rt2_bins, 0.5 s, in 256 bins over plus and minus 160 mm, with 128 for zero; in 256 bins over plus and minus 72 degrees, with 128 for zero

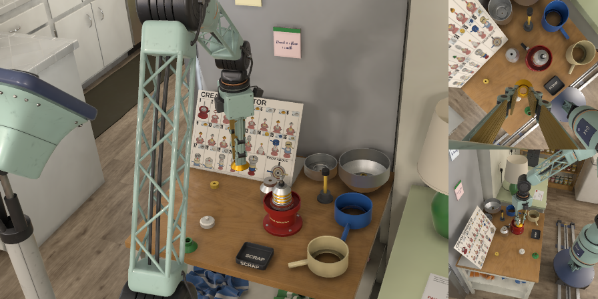R 671 -221 1008, 1 2 -100, -98 -19 -1, 28. Base. Camera -825 -172 1992, 84 0 -54, -6 -100 -8

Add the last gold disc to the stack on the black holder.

0 105 44 129 128 128 128 222 128 128 128
